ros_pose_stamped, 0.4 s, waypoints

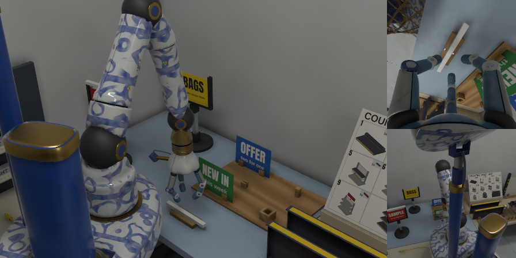R 306 -104 83, -1 -1 -100, 90 -45 -1, 44, tips 0 -30 147, 26 15 147, -26 15 146. Base. Camera -930 -604 1071, 81 30 -50, 33 -94 -4
pose: {position: {x: 0.3056, y: -0.1045, z: 0.0829}, orientation: {x: -0.850, y: -0.526, z: 0.006, w: 0.000}}
gripper: {position: 0.0436}
thumb: {thumb_x: 0.0000, thumb_y: -0.0299, thumb_z: 0.1465}
index: {index_x: 0.0260, index_y: 0.0149, index_z: 0.1468}
middle: {middle_x: -0.0256, middle_y: 0.0148, middle_z: 0.1465}
base: {forward: 0.0000, left: 0.0000, turn_left: 0.000}

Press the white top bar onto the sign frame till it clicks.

pose: {position: {x: 0.3049, y: -0.1038, z: 0.0626}, orientation: {x: -0.847, y: -0.532, z: 0.005, w: -0.004}}
gripper: {position: 0.0433}
index: {index_x: 0.0256, index_y: 0.0149, index_z: 0.1468}
middle: {middle_x: -0.0256, middle_y: 0.0149, middle_z: 0.1464}
base: {forward: -0.0003, left: 0.0002, turn_left: 0.000}
